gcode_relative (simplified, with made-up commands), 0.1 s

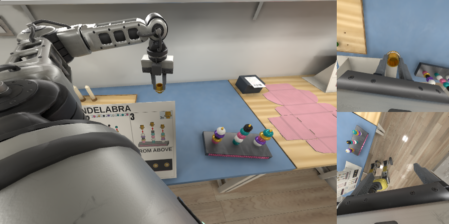R 346 -312 523, 0 0 -100, 0 -100 0, 110. L 375 376 213, 0 1 -100, 64 -77 -1, 29. Base. Head 44 48. Camera 97 55 516, 48 47 -74, 70 -72 0

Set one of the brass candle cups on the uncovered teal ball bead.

T2 G91 G1 X9.6 Y-22.7 Z4.3 A0.0 B0.0 C0.0 S17.7
